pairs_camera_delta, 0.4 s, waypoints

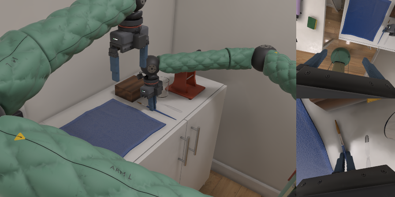R 21 42 1294, 5 89 46, 61 -39 69, 7. L -52 -84 808, -3 86 51, 61 -39 69, 110. Camera 717, 3 -86 -52

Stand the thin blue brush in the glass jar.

R: position x=+9 y=-137 z=-34 rotation rx=+16.2 ry=+4.8 rz=+21.6 grip=-7 | L: position x=+0 y=+0 z=+0 rotation rx=+0.1 ry=+0.0 rz=+0.0
